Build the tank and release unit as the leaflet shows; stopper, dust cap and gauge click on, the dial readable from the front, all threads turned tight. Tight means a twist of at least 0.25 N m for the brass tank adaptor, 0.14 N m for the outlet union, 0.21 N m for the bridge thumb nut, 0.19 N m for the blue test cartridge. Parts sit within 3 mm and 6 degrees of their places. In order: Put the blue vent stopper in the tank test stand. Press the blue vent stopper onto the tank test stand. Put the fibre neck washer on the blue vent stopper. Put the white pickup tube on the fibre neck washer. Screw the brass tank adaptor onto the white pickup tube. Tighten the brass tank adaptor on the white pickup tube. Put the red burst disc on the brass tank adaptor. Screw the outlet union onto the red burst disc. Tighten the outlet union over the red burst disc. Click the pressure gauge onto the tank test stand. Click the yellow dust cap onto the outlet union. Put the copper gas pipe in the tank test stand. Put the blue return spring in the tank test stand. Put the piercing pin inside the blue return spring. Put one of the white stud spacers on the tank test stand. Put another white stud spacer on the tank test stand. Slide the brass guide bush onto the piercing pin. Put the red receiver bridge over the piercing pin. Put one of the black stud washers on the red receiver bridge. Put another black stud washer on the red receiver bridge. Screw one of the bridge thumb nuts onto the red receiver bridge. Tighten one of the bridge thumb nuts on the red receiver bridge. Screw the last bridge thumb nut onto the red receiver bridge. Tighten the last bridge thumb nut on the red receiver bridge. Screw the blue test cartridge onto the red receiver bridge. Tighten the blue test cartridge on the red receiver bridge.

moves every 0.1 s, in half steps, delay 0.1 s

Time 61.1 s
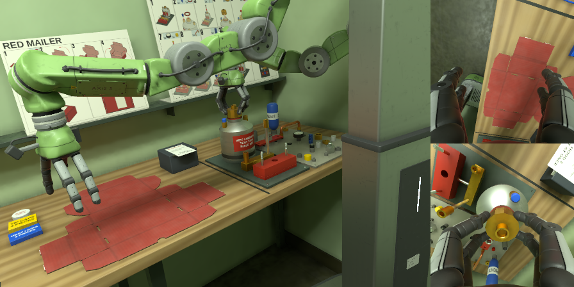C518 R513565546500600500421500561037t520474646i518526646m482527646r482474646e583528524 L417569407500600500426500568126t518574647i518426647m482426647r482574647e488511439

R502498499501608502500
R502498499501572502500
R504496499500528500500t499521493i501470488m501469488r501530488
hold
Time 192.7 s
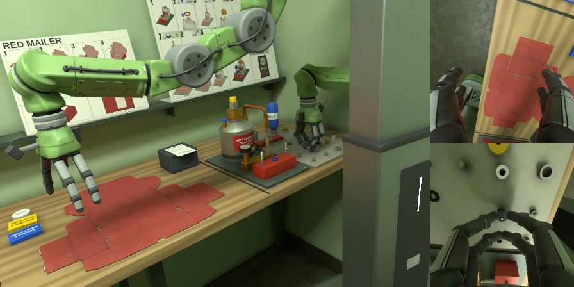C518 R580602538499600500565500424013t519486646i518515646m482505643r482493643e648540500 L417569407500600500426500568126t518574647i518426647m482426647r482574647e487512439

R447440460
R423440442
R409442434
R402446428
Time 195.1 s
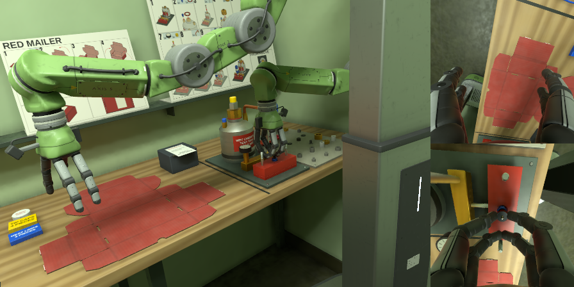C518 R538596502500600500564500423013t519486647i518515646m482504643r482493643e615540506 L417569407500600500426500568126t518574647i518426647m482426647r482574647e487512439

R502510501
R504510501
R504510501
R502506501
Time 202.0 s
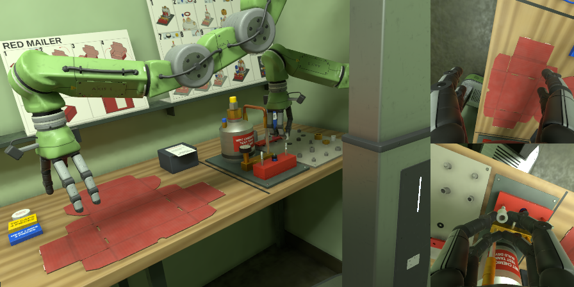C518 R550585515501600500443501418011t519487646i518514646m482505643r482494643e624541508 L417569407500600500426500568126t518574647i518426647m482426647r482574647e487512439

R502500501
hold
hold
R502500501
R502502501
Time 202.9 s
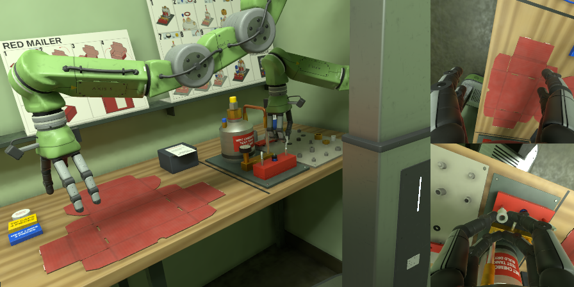C518 R550588515500600500442500418011t519487646i518514646m482505643r482494643e625542508 L417569407500600500426500568126t518574647i518426647m482426647r482574647e487512439

R502534501
R502534501
R504532499
R502528499
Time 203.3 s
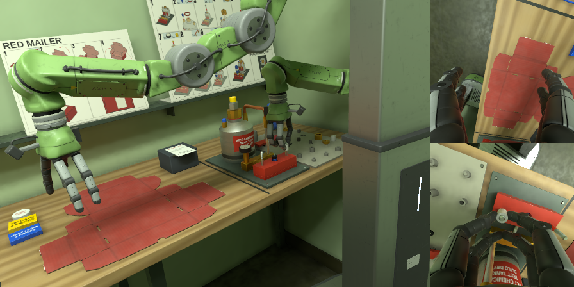C518 R550595515500600500442500418011t519487646i518514646m482505643r482494643e626544508 L417569407500600500426500568126t518574647i518426647m482426647r482574647e487512439

R502520501
R502512501
hold
hold
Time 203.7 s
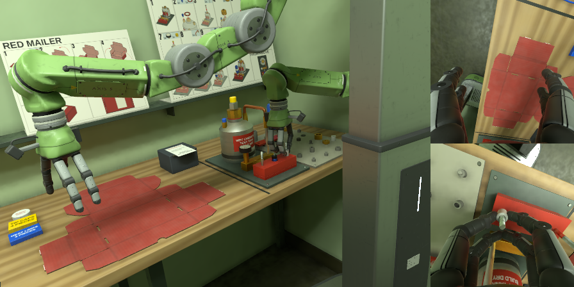C518 R550599515500600500442500418011t519487646i518514646m482505643r482494643e626544508 L417569407500600500426500568126t518574647i518426647m482426647r482574647e487512439

hold
Rt500507498i500489496m500495498r500505498
R502500501500498500500t500499500i500499500m500499500r500501500
Ri500501500m500501500r500499500
Rt500499500i500502500m500501500r500498500
Rt500498500i500502500m500502500r500498500
R502500501500498500500t500497500i500502500m500503500r500498500
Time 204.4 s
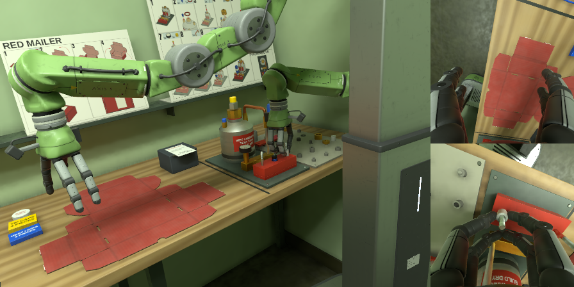C518 R550599515500600500443500418016t519485647i518516647m482507644r482492644e626544508 L417569407500600500426500568126t518574647i518426647m482426647r482574647e487512439

Rt500494499i500505499m500510501r500492501
R502494501t500495500i500505500m500511502r500490502
R502474499t500497500m500510502r500491502
R509452498r500494502
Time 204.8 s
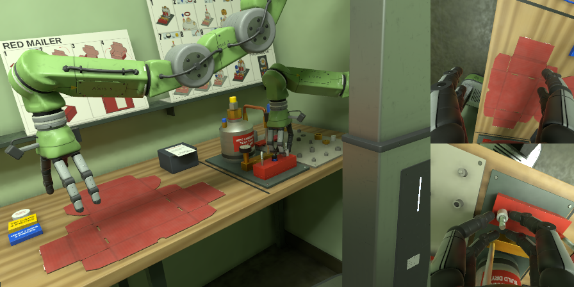C518 R550599515500600500444500417026t519479646i518521647m482516645r482484645e626544508 L417569407500600500426500568126t518574647i518426647m482426647r482574647e487512439

R530438496500502500500m500503501
R557438498500504500500m500502501r500498501
R584460520500504500500
R602488549500504500500
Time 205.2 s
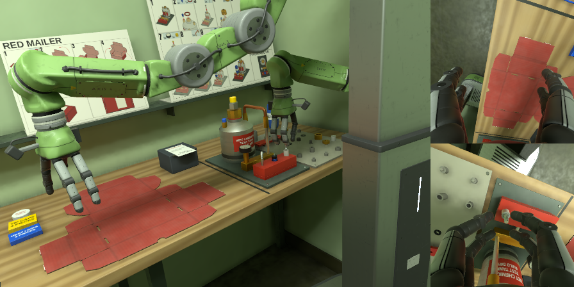C518 R557586515499600500442499418027t519479647i518522647m482521646r482479647e635542507 L417569407500600500426500568126t518574647i518426647m482426647r482574647e487512439

R603510576
R594522590
R583528600
R578528602502498499500
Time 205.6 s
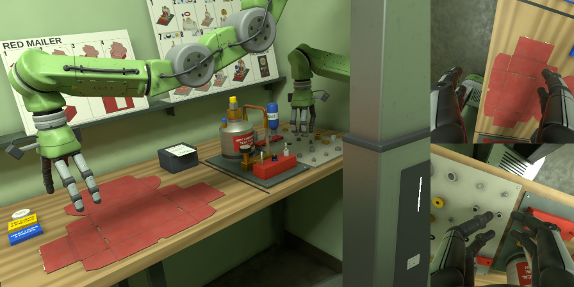C518 R577589531499600499441499419027t519479647i518522647m482521647r482479647e647541501 L418569407500600500426500568126t518574647i518426647m482426647r482574647e487512439

R578526604
R582528603503498497500
R585528600
R587528594502498499500
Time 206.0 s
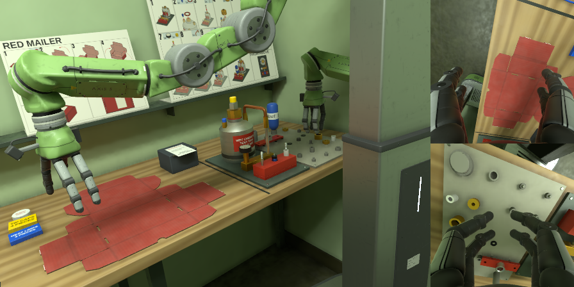C518 R592594552499600499442499418027t519478647i518522647m482521647r482479647e644541497 L417569407500600500426500568126t518574647i518426647m482426647r482574647e487512439

R581528580
R569528562
R548528537
R528528519
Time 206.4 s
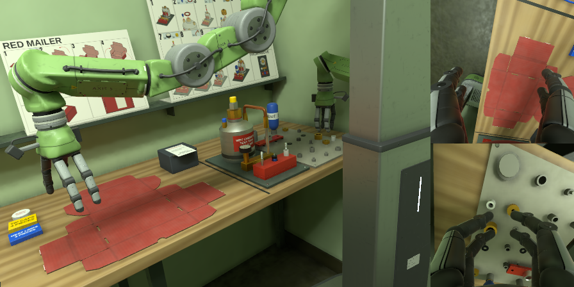C518 R607599567499600499443499418027t519478647i518522647m482521647r482479647e640542498 L417569407500600500426500568126t518574647i518426647m482426647r482574647e487512439

R511520505501502498500
Re502492499
hold
hold
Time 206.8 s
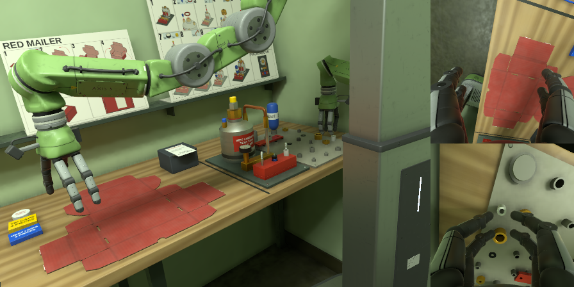C518 R609603568500600500442500418027t519478647i518522647m482521647r482479647e640542498 L417569407500600500426500568126t518574647i518426647m482426647r482574647e487512439

R502510499
R502520499502498501500
R502528501
R502528501
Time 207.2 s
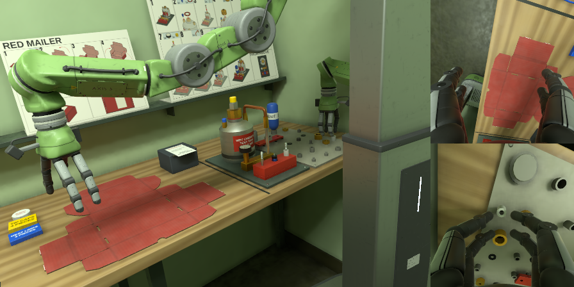C518 R609605568500600500443500418027t519478647i518522647m482521647r482479647e640543497 L417569407500600500426500568126t518574647i518426647m482426647r482574647e487512439

R502522501
R502514499
hold
hold
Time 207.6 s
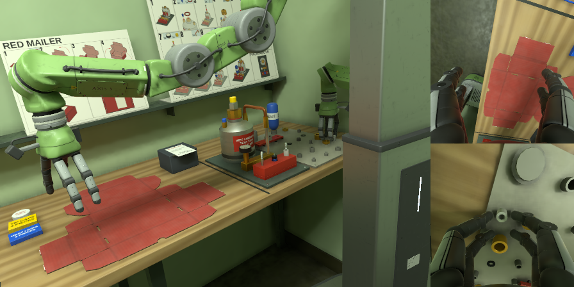C518 R609609568500600500443500418027t519478647i518522647m482521647r482479647e640543497 L417569407500600500426500568126t518574647i518426647m482426647r482574647e487512439

hold
Rt500505500i500494500m500495500r500505500
Rt500511500i500489500
Rt500505500i500494500m500495500r500505500
R502502501500498500500t500505500i500494500m500495500r500505500
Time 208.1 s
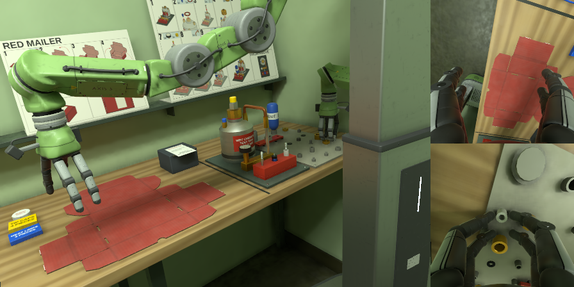C518 R609609568500600501443500418015t519485647i518516647m482517647r482483647e640543497 L417569407500600500426500568126t518574647i518426647m482426647r482574647e487512439

Rt500500499i500499499m500495500r500505500
Rt500503499i500494498m500496499r500504499
R502500501500498500500t500508496i500486494m500490495r500510495
R501498498t500514494i500480491m500485492r500515492
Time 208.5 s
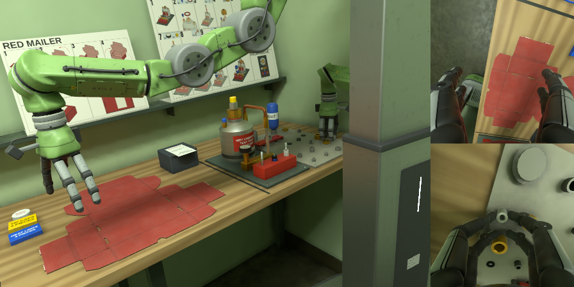C518 R609609568500600501444500417014t519485647i518515647m482512646r482488646e640543497 L417569407500600500426500568126t518574647i518426647m482426647r482574647e487512439

R494482492t500515494i500479491m500486493r500514493
R480466482
R457458462i500479491
R433462443
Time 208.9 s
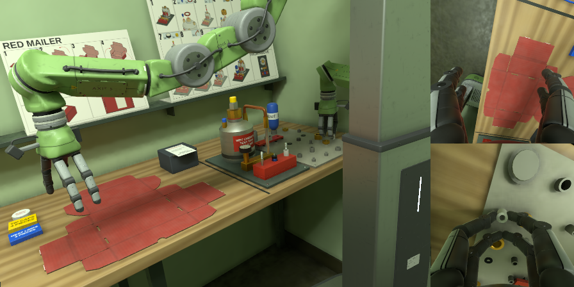C518 R606605566500600501444501417011t519487646i518514647m482506643r482494643e641542496 L417569407500600500426500568126t518574647i518426647m482426647r482574647e487512439

R415464427
R407466419498502499500
R402466415
R398464414
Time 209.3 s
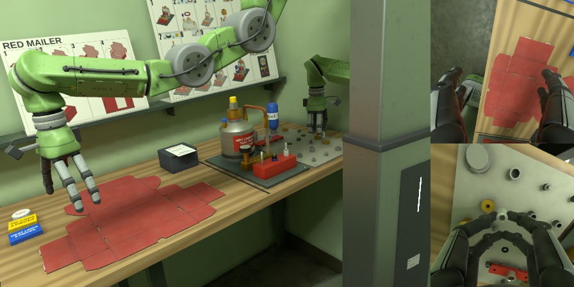C518 R588598550501600501444502417011t519487646i518514647m482506643r482494643e645542499 L417569407500600500426500568126t518574647i518426647m482426647r482574647e487512439

R401464412497502503500
R401464412
R399466412
R398466414498502501500
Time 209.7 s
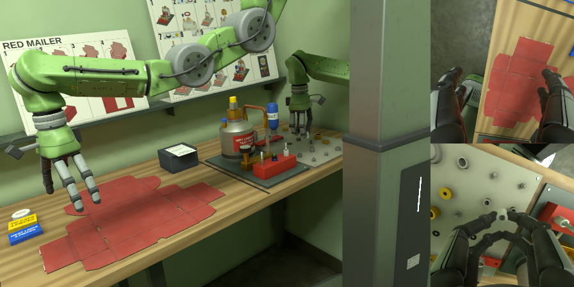C518 R568590532501600501443502418011t519487646i518514647m482506643r482494643e637542506 L417569407500600500426500568126t518574647i518426647m482426647r482574647e487512439

R398468414
R396472415
R394476415
R396480415
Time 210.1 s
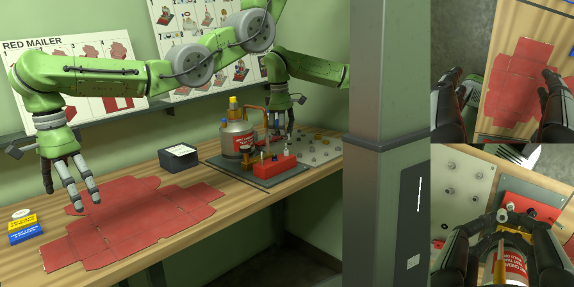C518 R547585515501600501442502418011t519487646i518514647m482506643r482494643e618540508 L417569407500600500426500568126t518574647i518426647m482426647r482574647e487512439

R407486427
R426496441
R453510461
R477520481
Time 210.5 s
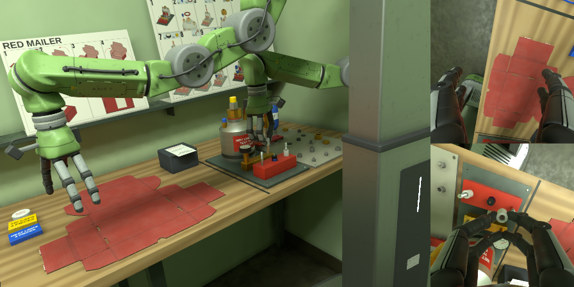C518 R529583500501600501442501418011t519487646i518514647m482506643r482494643e603537504 L417569407500600500426500568126t518574647i518426647m482426647r482574647e487512439

R492516493
hold
R502500501499498502500
hold
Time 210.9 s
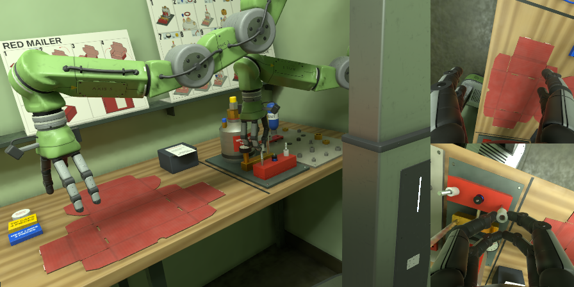C518 R527586499500600500442501418011t519487646i518514647m482506643r482494643e603537504 L417569407500600500426500568126t518574647i518426647m482426647r482574647e487512439

hold
R502500501
R501502502
R501508502
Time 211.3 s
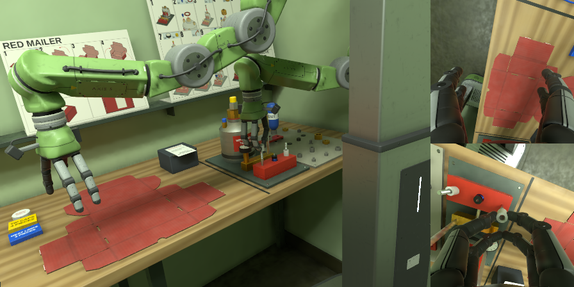C518 R527586499500600500443500418011t519487646i518514647m482506643r482494643e603537504 L417569407500600500426500568126t518574647i518426647m482426647r482574647e487512439

R502516501
R502524499
R502530499
R502534501
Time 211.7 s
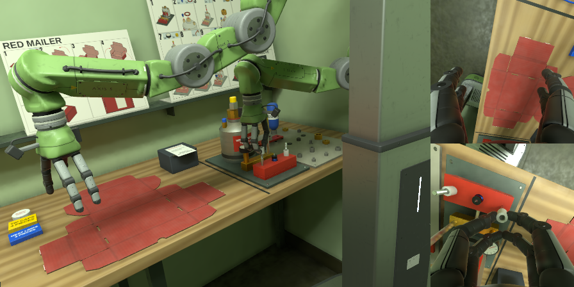C518 R527590499500600500443500418011t519487646i518514647m482506643r482494643e603538504 L417569407500600500426500568126t518574647i518426647m482426647r482574647e487512439

R502534501
R502532501
R502528501
R502518499
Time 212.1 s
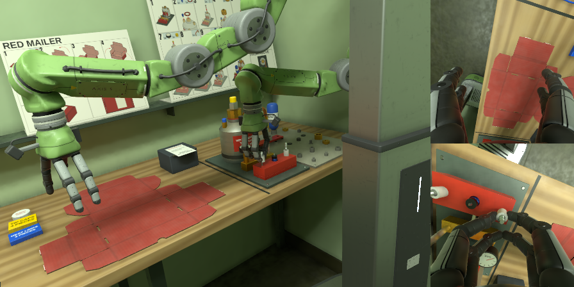C518 R527597499501600500443501418011t519487646i518514647m482506643r482494643e604539504 L417569407500600500426500568126t518574647i518426647m482426647r482574647e487512439

R502510501
hold
hold
hold
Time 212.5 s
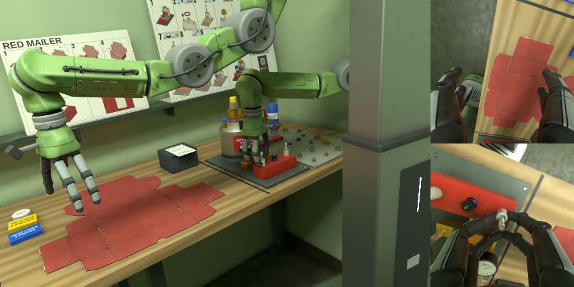C518 R527599499500600500443500418013t519486647i518514647m482506643r482494643e604539504 L417569407500600500426500568126t518574647i518426647m482426647r482574647e487512439

Rt500511496i500484494m500493497r500507497
Rt500504499i500495498m500497499r500503499
Rt500499500i500501500m500501500r500499500
R502500499500498500500t500499500i500501500m500501500r500499500
Rt500498500i500501500m500502500r500498500
Rt500498500i500502500m500502500r500498500
R502498501500498500500t500494500i500506500m500507501r500493501
R502494501m500510502r500490502
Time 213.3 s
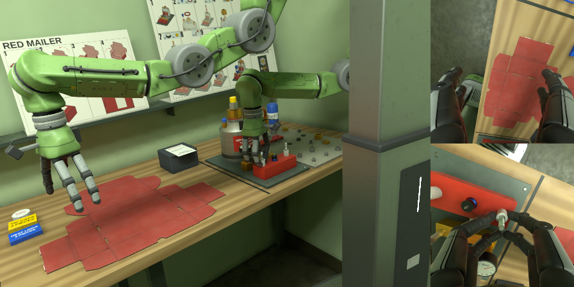C518 R527599499500600500444500417018t519483647i518517647m482509643r482491643e604539504 L417569407500600500426500568126t518574647i518426647m482426647r482574647e487512439

R504476501m500510502r500490502
R506452502m500507502r500492502
R518430509m500505502
R537424521500498500500m500503501r500497501
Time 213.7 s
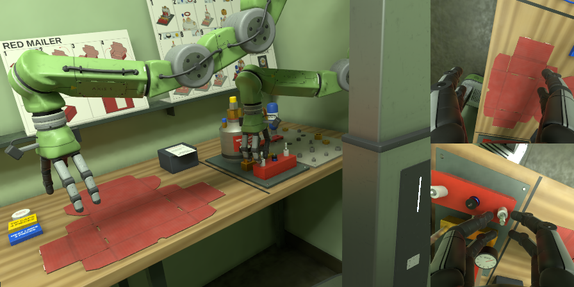C518 R527593499500600500444500417027t519478647i518522647m482520646r482480646e605539505 L417569407500600500426500568126t518574647i518426647m482426647r482574647e487512439

R567444543500496500500
R592472564501494498500
R602500580501492498500
R599514588501492498500
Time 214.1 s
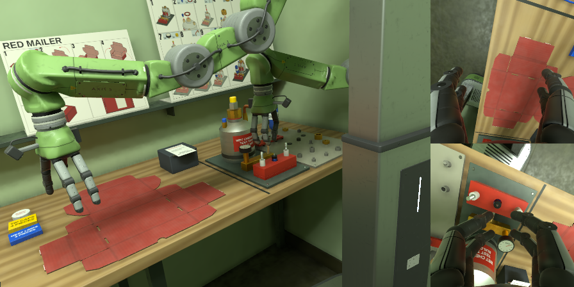C518 R541583509499600500447499415028t519478647i518522647m482522647r482479646e619540508 L417569407500600500426500568126t518574647i518426647m482426647r482574647e487512439

R592524592501490498500
R589526595501488498500
R586526598502486499500
R585526600502486499500
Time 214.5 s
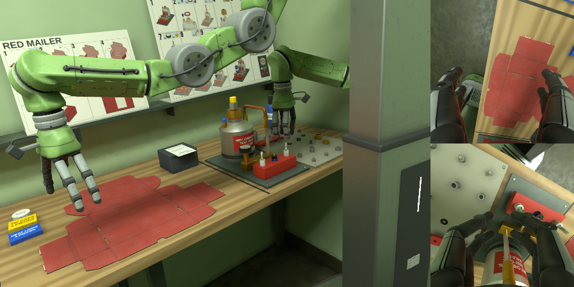C518 R559587528499600499454499411028t519478647i518522647m482522647r482478646e634542507 L417569407500600500426500568126t518574647i518426647m482426647r482574647e487512439

R585526600502488499500
R587524601502488499500
R588522599502486499500
R588522599503486497500
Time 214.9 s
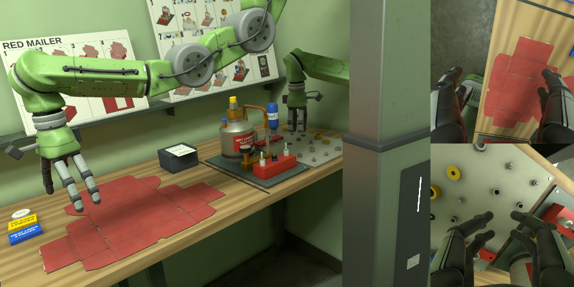C518 R576592549499600499462499408028t519478647i518522647m482522647r482478646e639542504 L417569407500600500426500568126t518574647i518426647m482426647r482574647e487512439

R588524599503488497500
R586526596502488499500
R578526581502490499500
R564526565502492499500
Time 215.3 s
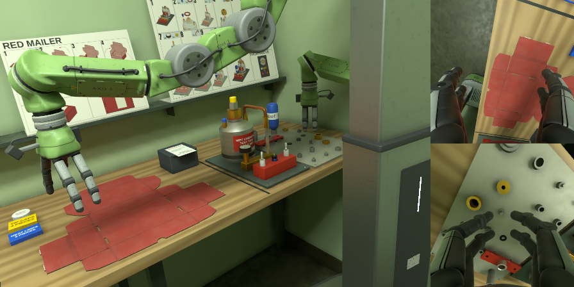C518 R593597568499600499470499404028t519478647i518522647m482522647r482478646e636542506 L417569407500600500426500568126t518574647i518426647m482426647r482574647e487512439

R544528542502494499500
R525528522
R510518507
R506508502
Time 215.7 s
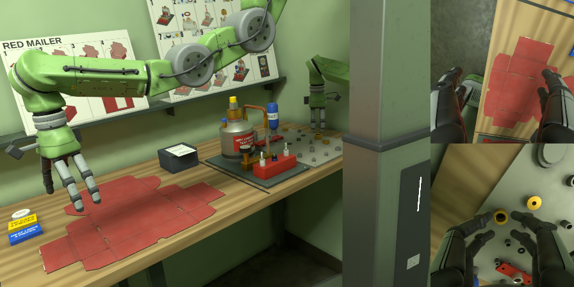C518 R600602576499600500474500404028t519478647i518522647m482522647r482478646e635543507 L417569407500600500426500568126t518574647i518426647m482426647r482574647e487512439

Re498490501
hold
hold
R502508499
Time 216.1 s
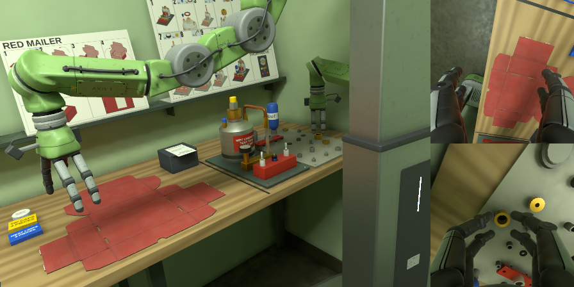C518 R600603576500600500474500404028t519478647i518522647m482522647r482478646e636542507 L417569407500600500426500568126t518574647i518426647m482426647r482574647e487512439

R502518499500498500500
R502526501
R502528501
R502524499
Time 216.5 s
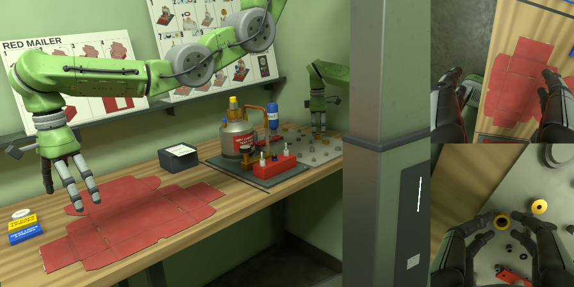C518 R600607576500600500474500403028t519478647i518522647m482522647r482478646e635543507 L417569407500600500426500568126t518574647i518426647m482426647r482574647e487512439

R502514499
hold
R502500501
hold
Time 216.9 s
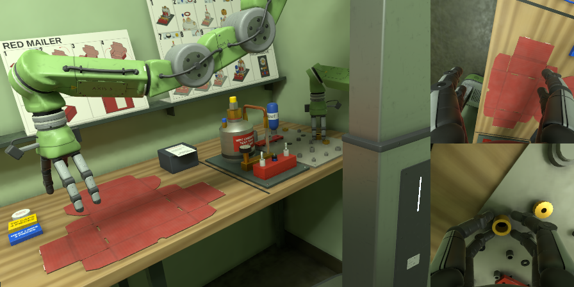C518 R600609576500600500474500403028t519478647i518522647m482522647r482478646e636543507 L417569407500600500426500568126t518574647i518426647m482426647r482574647e487512439

hold
Rt500506500i500494500m500495500r500505500
hold
Rt500506500i500494500m500495500r500505500
R502500499500498500500t500506500i500494500m500495500r500505500
Rt500506500i500494500m500495500r500505500
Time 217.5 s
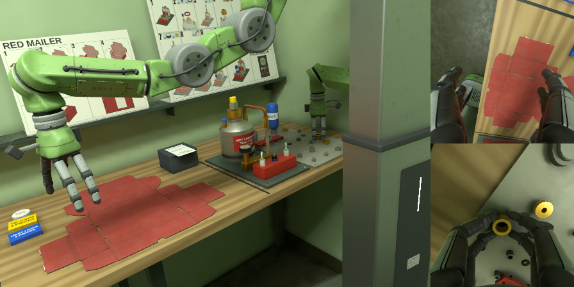C518 R600609576500600500474500403015t519485647i518516647m482517647r482483647e636543507 L417569407500600500426500568126t518574647i518426647m482426647r482574647e487512439

R502500501500498500500t500506500i500494500m500495500r500505500
Rt500501500i500493499m500498500r500501500
R502500501500498500500i500493499m500500499r500499500
Rt500504499i500495498m500496499r500504499
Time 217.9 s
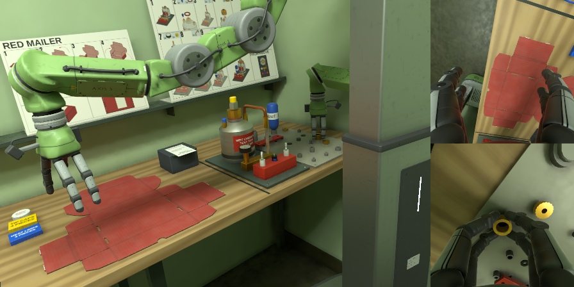C518 R600609576500600500476500403006t519489647i518511648m482514647r482486647e635543507 L417569407500600500426500568126t518574647i518426647m482426647r482574647e487512439

R501498498t500508497i500493496m500492497r500510496
R495480490500498500500t500511495i500488494m500487495r500515494
R485462479t499510495i500487493m500486494r500515493
R467454455500496500500i500487494m500487495r500513495
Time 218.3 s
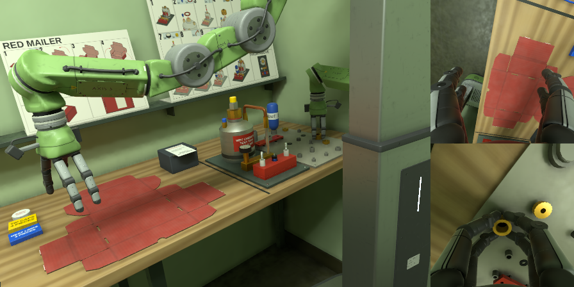C518 R599607575500600500477501403001t519492646i518509647m482511646r482488646e636543506 L417569407500600500426500568126t518574647i518426647m482426647r482574647e487512439

R450456429500494500500
R435458408498492501500
R425458399498492501500
R420458397498492501500
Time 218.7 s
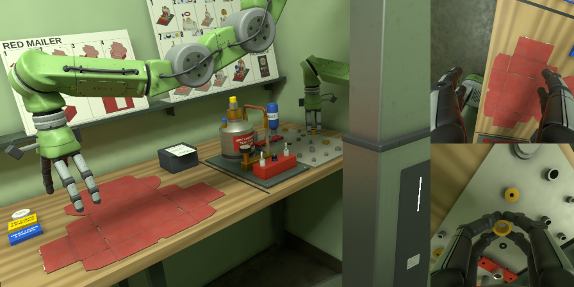C518 R588598560500600501481501402000t519492646i518508646m482511646r482489646e640541502 L417569407500600500426500568126t518574647i518426647m482426647r482574647e487512439

R420458397498492501500
R418460397498492501500
R416462396498490501500
R414466396498490501500
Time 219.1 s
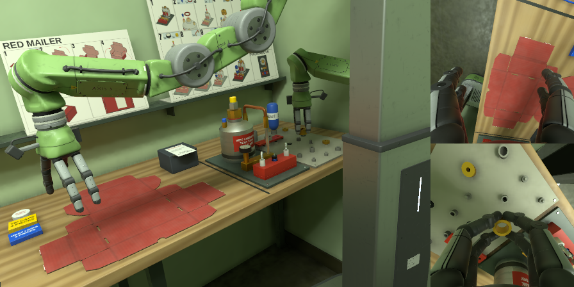C518 R572590538501600501487501401000t519492646i518508646m482511646r482489646e639540505 L417569407500600500426500568126t518574647i518426647m482426647r482574647e487512439

R412472395498490501500
R410482396498490501500
R411492399498490501500
R422506410498490501500
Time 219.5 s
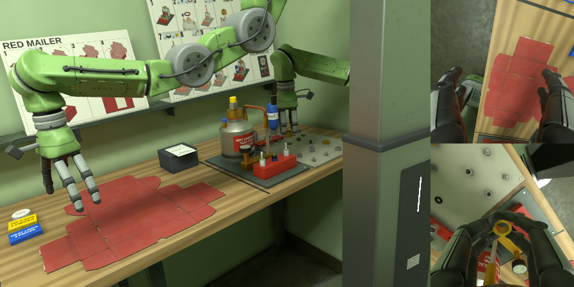C518 R554585517501600501494501400000t519492646i518508646m482511646r482489646e626540507 L417569407500600500426500568126t518574647i518426647m482426647r482574647e487512439

R439520430498490501500
R464530458
R483532480
R495522494
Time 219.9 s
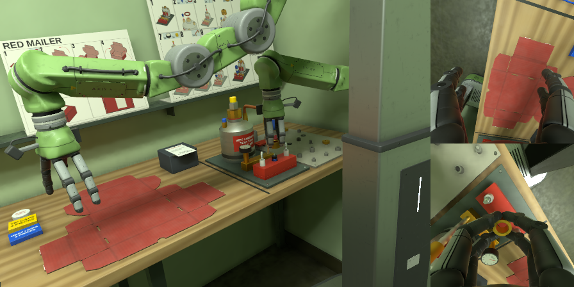C518 R542589505501600501499501400000t519492646i518508646m482511646r482489646e618540506 L417569407500600500426500568126t518574647i518426647m482426647r482574647e487512439

hold
hold
hold
hold
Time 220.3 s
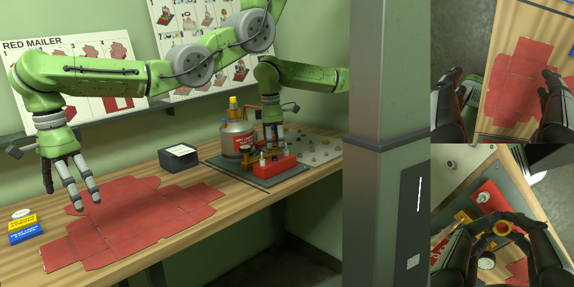C518 R542591504500600500499500400000t519492646i518508646m482511646r482489646e618541506 L417569407500600500426500568126t518574647i518426647m482426647r482574647e487512439

R502500501
R504502501
R504506501
R502508501
